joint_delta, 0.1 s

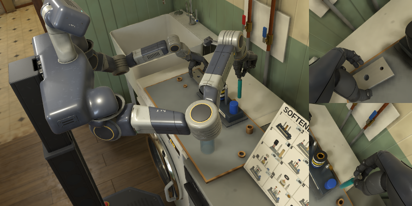R joints 33 97 -74 71 86 -71 9, 624 -127 1123, 0 0 -100, 87 50 0, 2, tips 16 38 124, 25 57 126, 6 54 125, -10 42 57, -22 42 51. L joints 41 54 -61 77 34 -70 22, 629 248 905, 0 0 -100, -100 -1 0, 62, tips 15 -8 124, 24 -85 126, 7 -85 126, -10 -40 66, -21 -39 60. Torso joints 589. Base. Camera 44 -940 1839, 20 74 -64, 92 -37 -15

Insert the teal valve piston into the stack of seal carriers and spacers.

R434529494485490488558498t501510497i498493498m500496498r500500500l500500500 L500500500501500499500499t500501500i500500500m500500500r500500500l500500500 B500500500
